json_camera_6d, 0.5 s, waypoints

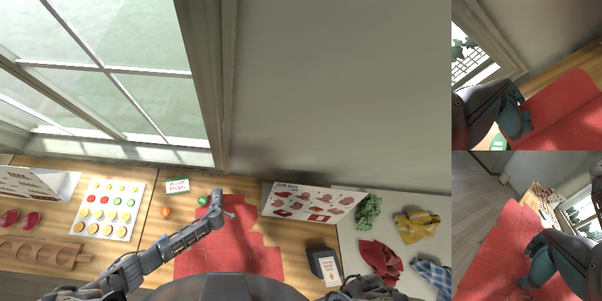R 87 660 755, -2 10 99, -97 -25 0, 50, tips 13 15 125, 21 80 126, 4 80 125, -12 81 122. L -37 274 886, -1 37 93, 4 93 -37, 0, tips 18 -38 104, 18 -62 106, 7 -43 71, -10 -40 64. Base. Head 0 69. Camera 964, 0 -36 -93
{"right": {"position": [0.087, 0.660, 0.755], "rotation": [-0.245, 0.963, -0.107, -0.969, -0.247, 0.002], "gripper": 0.050, "thumb": [0.013, 0.015, 0.125], "index": [0.021, 0.080, 0.126], "middle": [0.004, 0.080, 0.125], "ring": [-0.012, 0.081, 0.122]}, "left": {"position": [-0.037, 0.274, 0.886], "rotation": [0.999, -0.031, 0.025, 0.038, 0.928, -0.371], "gripper": 0.000, "thumb": [0.018, -0.038, 0.104], "index": [0.018, -0.062, 0.106], "middle": [0.007, -0.043, 0.071], "ring": [-0.010, -0.040, 0.064]}, "base": [0.000, 0.000, 0.000], "head": [0.000, 1.199]}

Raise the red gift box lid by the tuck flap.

{"right": {"position": [0.091, 0.659, 0.768], "rotation": [-0.251, 0.963, -0.100, -0.967, -0.254, -0.019], "gripper": 0.060, "thumb": [0.026, 0.005, 0.125], "index": [0.021, 0.080, 0.126], "middle": [0.004, 0.081, 0.126], "ring": [-0.012, 0.081, 0.122]}, "left": {"position": [-0.037, 0.275, 0.887], "rotation": [0.999, -0.032, 0.024, 0.038, 0.928, -0.371], "gripper": 0.000, "thumb": [0.020, -0.052, 0.097], "index": [0.022, -0.045, 0.098], "middle": [0.007, -0.044, 0.065], "ring": [-0.010, -0.040, 0.058]}, "base": [0.000, 0.000, 0.000], "head": [0.000, 1.198]}
